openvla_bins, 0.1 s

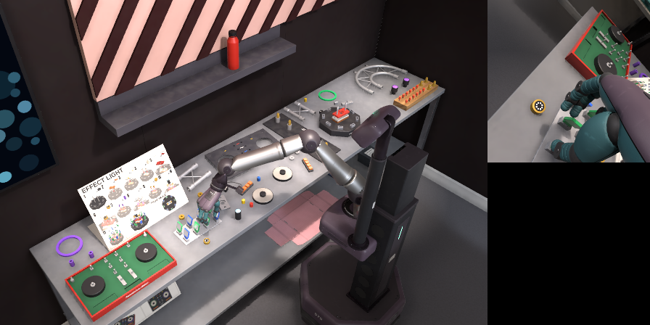R -141 233 1967, -3 72 69, -68 49 -55, 39, tips 15 20 125, 24 74 125, 6 74 126, -10 40 66, -22 39 59. Base. Camera 1588, -1 -75 -67

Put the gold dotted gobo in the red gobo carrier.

126 138 130 127 124 124 103 128 128 128 128 128 128 128 128 128 128 128 128 128 128 128 128 128 128
